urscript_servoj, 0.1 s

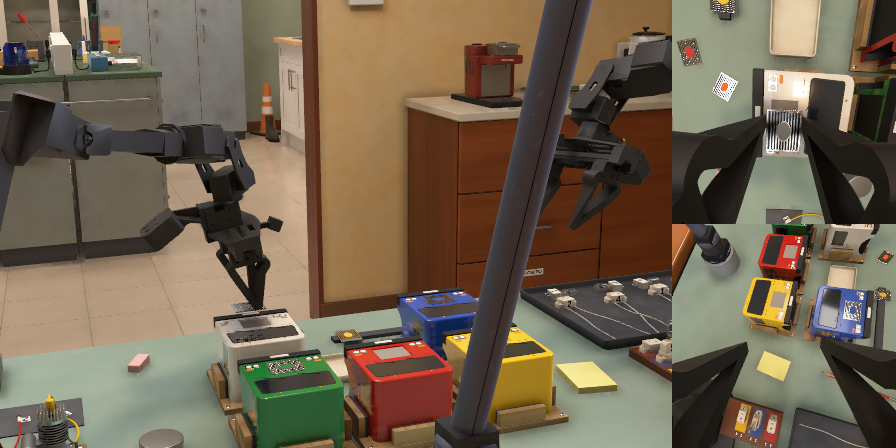R joints 19 -18 118 34 81 93, 269 -279 211, -17 52 -84, 98 21 -7, 66. L joints 45 25 75 8 72 129, 395 95 117, -1 -18 -98, -100 7 0, 31. Camera -676 387 494, 91 -35 -25, -36 -93 -2
servoj([0.3343, -0.3195, 2.0570, 0.5892, 1.4224, 1.6190]) # right
rq_move(0) # right
servoj([0.7871, 0.4448, 1.3122, 0.1427, 1.2652, 2.2564]) # left
rq_move(134) # left

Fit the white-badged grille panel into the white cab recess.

rq_move(1) # right
servoj([0.7970, 0.4580, 1.3168, 0.1476, 1.2415, 2.2635]) # left
rq_move(138) # left
